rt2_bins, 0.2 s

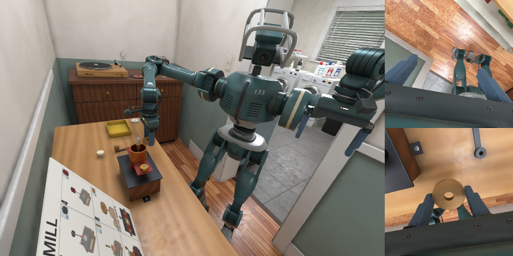R 445 -273 90, -1 -1 -100, -42 -91 1, 57. L 357 312 316, 0 0 -100, 0 -100 0, 110. Base. Camera 912 220 529, -76 -45 -47, -56 82 13

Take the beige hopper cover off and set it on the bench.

0 116 120 95 128 128 128 147 128 128 128 128 128 128 0 128 128 128
